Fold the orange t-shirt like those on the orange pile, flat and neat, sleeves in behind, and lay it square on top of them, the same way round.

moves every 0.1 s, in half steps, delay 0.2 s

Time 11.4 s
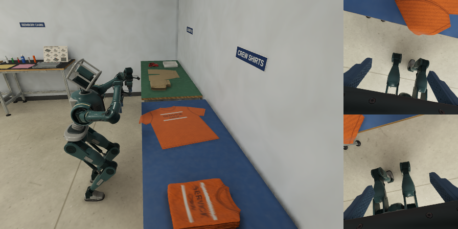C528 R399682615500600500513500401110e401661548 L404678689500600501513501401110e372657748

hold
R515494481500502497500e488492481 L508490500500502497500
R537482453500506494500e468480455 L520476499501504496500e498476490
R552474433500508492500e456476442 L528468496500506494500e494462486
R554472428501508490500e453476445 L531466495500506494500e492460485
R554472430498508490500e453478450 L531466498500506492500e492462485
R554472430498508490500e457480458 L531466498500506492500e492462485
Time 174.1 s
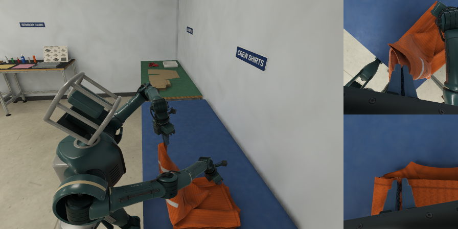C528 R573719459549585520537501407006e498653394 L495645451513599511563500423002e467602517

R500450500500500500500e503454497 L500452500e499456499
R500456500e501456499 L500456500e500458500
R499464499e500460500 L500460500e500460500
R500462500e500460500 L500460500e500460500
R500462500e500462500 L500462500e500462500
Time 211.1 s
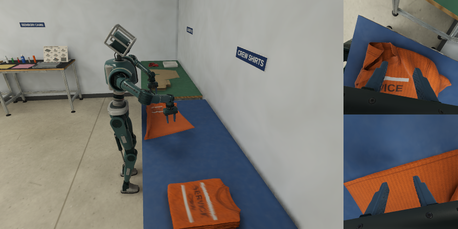C528 R504707611506600502406506465049e461627551 L454708761507600503594493534051e392622797

R578500545496492504500 L531498498497490506504
R579500544496492504500 L530498497497492506500
R560502535499492504500 L524498497497494506500
R529500515
R507500501500500497505
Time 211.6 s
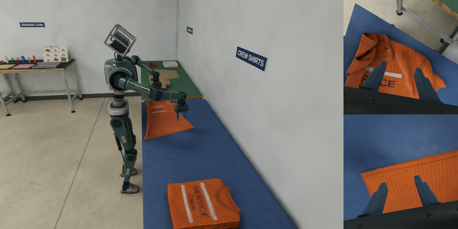C528 R525707623500600500409500458054e476629572 L462707760501600500591499542055e402624796

hold
hold
R501500501500500500497
hold
hold
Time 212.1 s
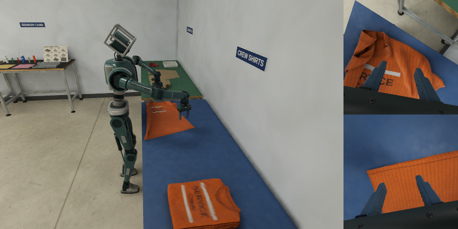C528 R529707625500600500410500457059e477630575 L463707760499600500590501543055e403624796

hold
R497502503 L502504504500504500496
R496504507 L503506505500508500490
R495506509500502500500 L503506508500510500500
R495506509 L503506508500508500500
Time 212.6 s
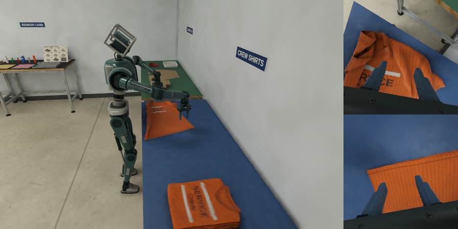C528 R529707626500600500410500457056e477630576 L464707761499600500591500542049e403624796

R496504504 L502504504500504500500
hold
hold
R500504500e501502501 L500502500e500502500
R500516500e501514501 L500514500e499514501
R500530500e500530500 L500530500e499530501
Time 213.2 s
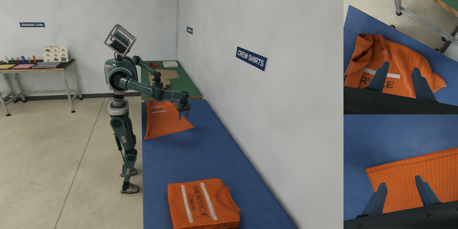C528 R528708627500600500409500458056e478630576 L464708762499600500593501537045e404624796

R500544500e500542500 L501544501e500542500
R500554500e500548503 L501554501e503546500
R500552500e500548503 L500552500e503544500
R500542500e500542500 L500542500e500542500
R500540500e500540500 L500540500e497542500
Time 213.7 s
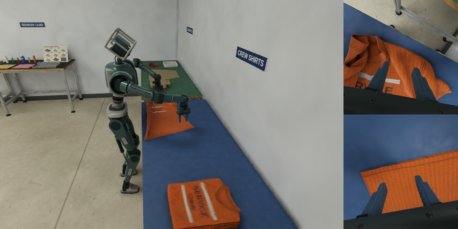C528 R528718627500600500409500458056e478639577 L464718762499600500593501537045e404632796

R500536500e500538500 L500538500e499538501
R500538500e500538500 L500538500e500536500
R500536500e500536500 L500536500e500536500
R501530499e500534500 L500530500e497534503
R500518500e500524497 L500518500e496528502
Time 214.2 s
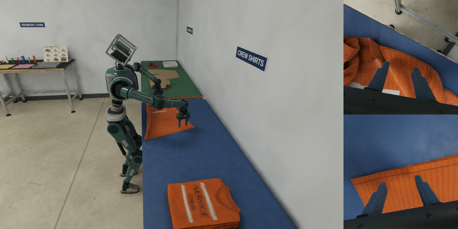C528 R528729627500600500409500458056e478650577 L464729762500600500593500537045e404643796

hold
hold
hold
hold
hold
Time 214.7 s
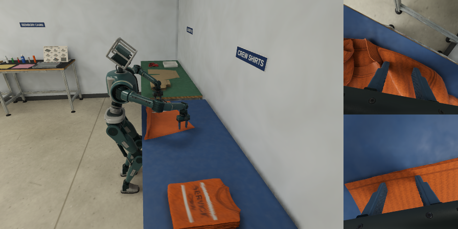C528 R528733627500600500409500458056e478654576 L464733762500600500593500537045e404649796

R500502500
R500510500 L500510500501502499500
R500518500 L500518500
R500516500 L500516500
R500510500 L500510500
R500506500 L500508500
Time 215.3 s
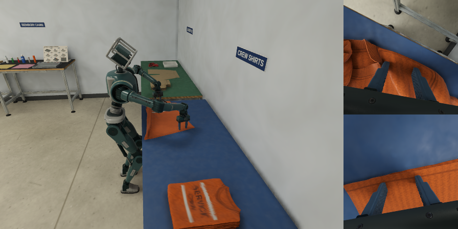C528 R528735627500600500409500458056e478655577 L464735762500600500593500536045e404649796

R500508500 L500508500
hold
hold
R500508500499500501494 L500506500499500501495
hold
L500506500500500500500
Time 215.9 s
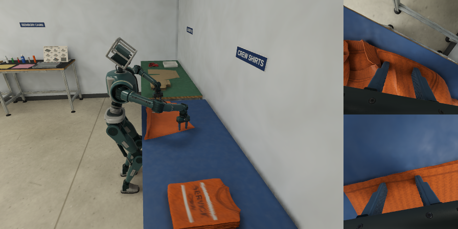C528 R528736627500600500409500458056e478656577 L464736762500600500593499536045e405650796

hold
hold
hold
R499508499500500500494 L500506500500500500496
hold
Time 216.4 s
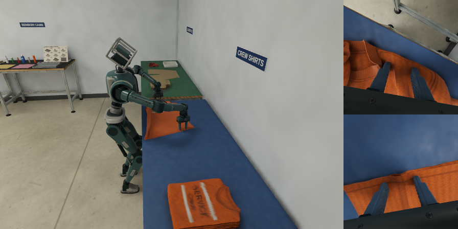C528 R528736627500600500409500458050e478656577 L464736762500600500593500536041e405650796

hold
hold
R500508500499500501494 L500506500500500500495
hold
hold
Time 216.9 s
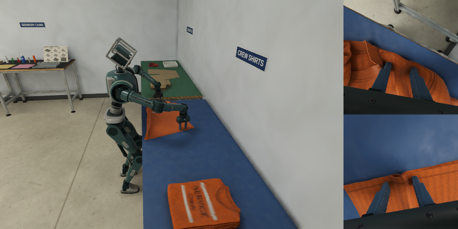C528 R528736627500600500409500458040e478656577 L464736762500600500593500536033e405650796

R499508499
R499508499500498500494 L500506500500500500495
hold
hold
hold
R500508500500500503495 L499506501500500500495
